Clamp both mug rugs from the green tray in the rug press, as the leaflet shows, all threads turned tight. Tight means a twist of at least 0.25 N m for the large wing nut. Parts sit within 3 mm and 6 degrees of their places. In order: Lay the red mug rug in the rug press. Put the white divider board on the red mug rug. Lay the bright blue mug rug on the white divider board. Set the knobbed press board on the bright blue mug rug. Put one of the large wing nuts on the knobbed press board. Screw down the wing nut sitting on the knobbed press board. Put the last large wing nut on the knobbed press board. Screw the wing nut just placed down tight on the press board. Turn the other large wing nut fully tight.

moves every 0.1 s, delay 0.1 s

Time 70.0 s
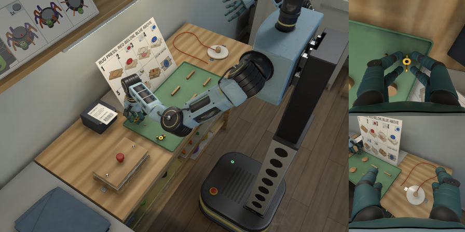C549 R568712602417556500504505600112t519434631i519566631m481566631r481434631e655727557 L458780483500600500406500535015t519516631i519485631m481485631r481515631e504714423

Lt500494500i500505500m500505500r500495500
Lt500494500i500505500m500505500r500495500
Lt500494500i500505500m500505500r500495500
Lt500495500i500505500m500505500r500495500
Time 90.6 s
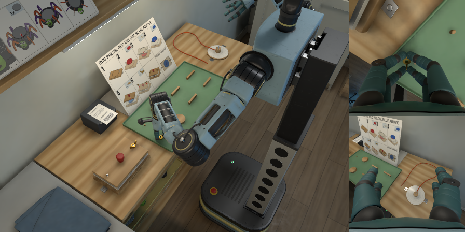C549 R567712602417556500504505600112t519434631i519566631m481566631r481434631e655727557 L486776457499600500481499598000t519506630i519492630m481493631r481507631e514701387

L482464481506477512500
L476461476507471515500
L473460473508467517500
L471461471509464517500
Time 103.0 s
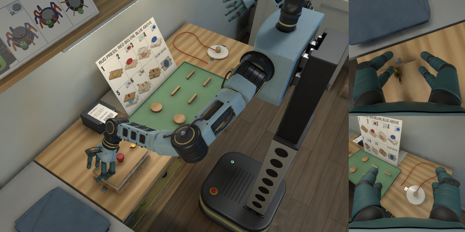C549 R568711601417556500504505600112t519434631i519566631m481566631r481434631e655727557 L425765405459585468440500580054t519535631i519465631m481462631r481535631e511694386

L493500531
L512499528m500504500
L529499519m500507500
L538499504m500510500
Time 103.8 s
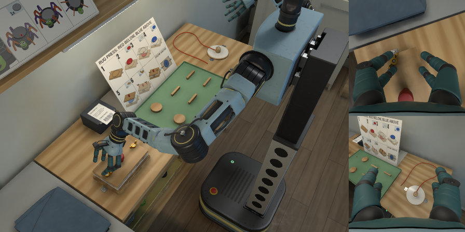C549 R568712602417556500504505600112t519434631i519566631m481566631r481434631e655727557 L434765409457585468440500580054t519535631i519465631m481472631r481535631e513688382

L475500480m500493500
L466500495m500490501
L465500511m500493500
L476500524m500497500
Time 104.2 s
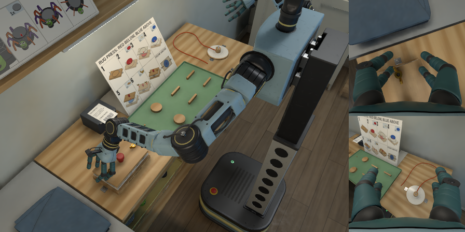C549 R567711601417556500504505600112t519434631i519566631m481566631r481434631e655727557 L425765405459585468440500580054t519535631i519465631m481461631r481535631e511694386

L492499531m500501500
L511499528m500505500
L528498520m500508500
L538499505m500510500
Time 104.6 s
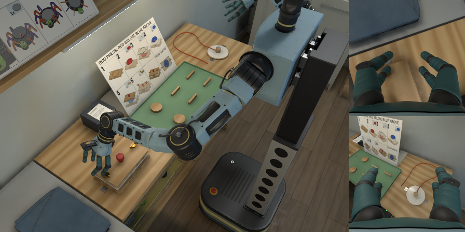C549 R567711601417556500504505600112t519434631i519566631m481566631r481434631e655727557 L425765412458585468441500580054t519535631i519465631m481460631r481535631e510697390

L540500491m500508500
L530500478
L511500472
L498500474m500496501
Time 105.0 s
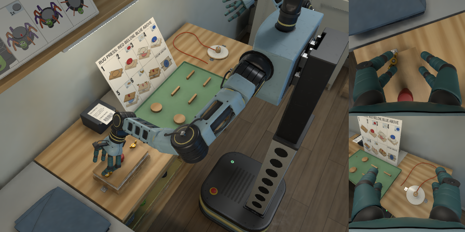C549 R568712602417556500504505600112t519434631i519566631m481566631r481434631e655727557 L434765409457585468440500580054t519535631i519465631m481473630r481535631e513689383

Lm500492501
Lm500490501
Lm500489501
L500500497m500491501
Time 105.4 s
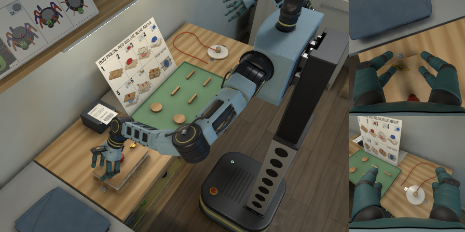C549 R567712602417556500504505600112t519434631i519566631m481566631r481434631e655727557 L432765405458585468440500580054t519535631i519465631m481466631r481535631e513688382

hold
L501499499t500494500i500506500m500504500r500494500
L501496499t500488500i500512500m500499499r500488500
L501493500501499500500t500488500i500512500r500488500
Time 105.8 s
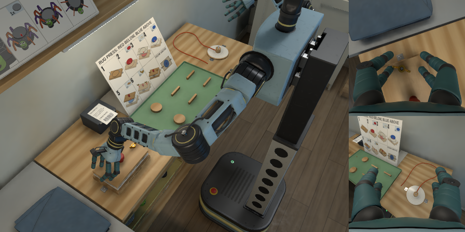C549 R567711602417556500504505600112t519434631i519566631m481566631r481434631e655727557 L432765404458585468440500580044t519530631i519470631m481462631r481530631e513688382

L501489500503494500500t500488500i500512500r500488500
L502487500506487499500t500498500i500503500m500506500r500497500
L503489499511476497500t500492497i500513496m500519498r500487496
L504492499516465495500t500496500i500505500m500504500r500495500
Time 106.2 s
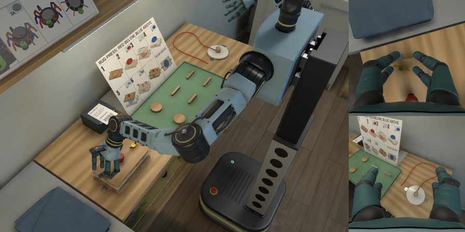C549 R567711602417556500504505600112t519434631i519566631m481566631r481434631e655727557 L433761404462587468431497573023t519520630i519480631m481467631r481520630e513687382

L505496498520457494500m500511501
L505498498521453494500m500511501
L505500498522451493500
L505500498522451493500t500495499i500508498m500506498r500492498
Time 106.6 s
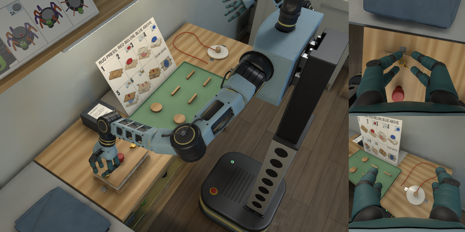C549 R567711602417556500504505600112t519434631i519566631m481566631r481434631e655727557 L434761404482595475405490531016t519516631i519484631m481480631r481516631e511691385

L506501498522452493500t500501500i500499500m500504500r500500501
L506502497521454494500t500501500i500498500r500501500e498512507
L505505497517462495500
L504508498513472496500r500502500
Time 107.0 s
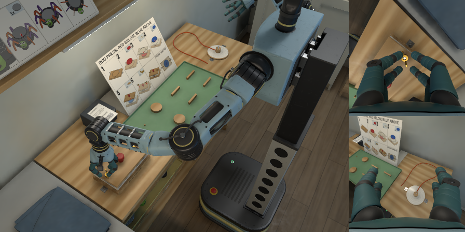C549 R567712602417556500504505600112t519434631i519566631m481566631r481434631e655727557 L436762404498600494402496479016t519516631i519484631m481483631r481515631e510695388

L503511499508483498500
L502514500
L501512500501497500500
L501510500
